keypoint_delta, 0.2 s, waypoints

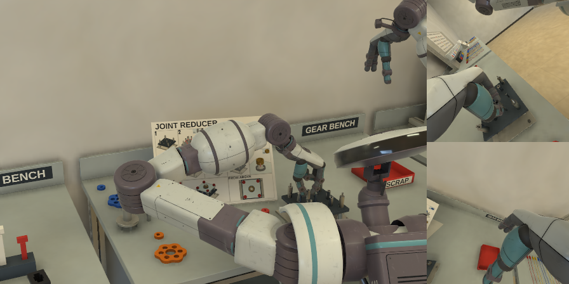R 550 500 1776, 0 100 0, -14 0 99, 119, tips 21 -13 152, 30 130 154, 6 130 155. L 318 838 1578, 4 100 2, -95 4 -32, 0, tips 22 -45 152, 24 -74 154, 9 -55 81. Base. Camera 959, 1 39 92, 100 -2 0

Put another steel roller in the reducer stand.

R500500500 L497504500504500500504499500t501496499i501504499m500500500 B500500500
